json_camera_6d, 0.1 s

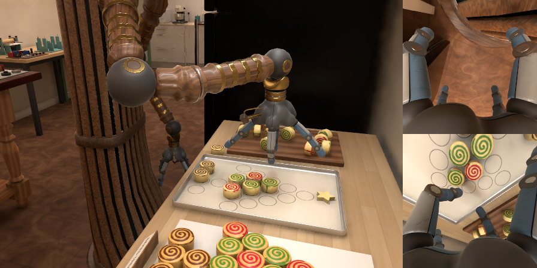R 223 59 1058, 5 90 43, 29 -43 86, 54, tips 0 -37 179, 144 0 160, 0 37 179, -143 0 160. L -146 229 1870, 0 93 38, -63 29 -72, 195, tips 0 110 179, 110 0 179, 0 -110 179, -110 0 179. Base. Camera 1442, 0 -93 -38
{"right": {"position": [0.223, 0.059, 1.058], "rotation": [-0.956, -0.080, 0.283, 0.289, -0.429, 0.856], "gripper": 0.054, "thumb": [0.000, -0.037, 0.179], "index": [0.144, 0.000, 0.160], "middle": [0.000, 0.037, 0.179], "ring": [-0.143, 0.000, 0.160]}, "left": {"position": [-0.146, 0.229, 1.870], "rotation": [0.773, 0.241, -0.587, -0.634, 0.292, -0.716], "gripper": 0.195, "thumb": [0.000, 0.110, 0.179], "index": [0.110, 0.000, 0.179], "middle": [0.000, -0.110, 0.179], "ring": [-0.110, 0.000, 0.179]}, "base": [0.000, 0.000, 0.000]}

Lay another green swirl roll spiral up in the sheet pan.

{"right": {"position": [0.236, 0.033, 1.108], "rotation": [-0.998, 0.042, 0.049, 0.020, -0.521, 0.854], "gripper": 0.054, "thumb": [0.000, -0.037, 0.179], "index": [0.145, 0.000, 0.158], "middle": [0.000, 0.036, 0.179], "ring": [-0.146, 0.000, 0.158]}, "left": {"position": [-0.146, 0.229, 1.870], "rotation": [0.773, 0.241, -0.587, -0.634, 0.292, -0.716], "gripper": 0.195, "thumb": [0.000, 0.110, 0.179], "index": [0.110, 0.000, 0.179], "middle": [0.000, -0.110, 0.179], "ring": [-0.110, 0.000, 0.179]}, "base": [0.000, 0.000, 0.000]}
